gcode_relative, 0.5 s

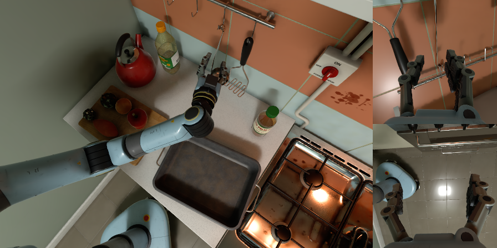R 509 -248 126, 21 23 -95, 70 -72 -2, 104. L 610 596 315, 37 91 -21, -88 41 25, 40. Camera 519 202 846, -5 36 -93, 99 -13 -10

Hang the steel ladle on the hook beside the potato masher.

T2 G91 G1 X-4.6 Y-11.4 Z2.1
